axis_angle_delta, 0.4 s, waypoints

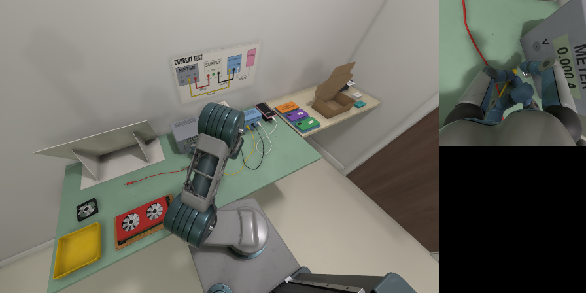R 511 9 20, 57 30 -76, 47 -89 0, 0, tips 0 -8 155, 33 0 158, 0 9 157, 24 0 99. Base. Head -28 51. Camera 7 128 737, 55 -29 -78, -46 -89 0

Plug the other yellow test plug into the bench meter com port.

position: -2.8 -0.2 0.3; rotation: -0.32 0.54 0.78 5.3; thumb: 0.0 -0.3 0.4; index: 0.0 0.0 0.0; middle: 0.0 -0.8 -0.4; ring: 0.0 0.0 0.0
base: 0.0 0.0 0.0
head: 0.1 0.0
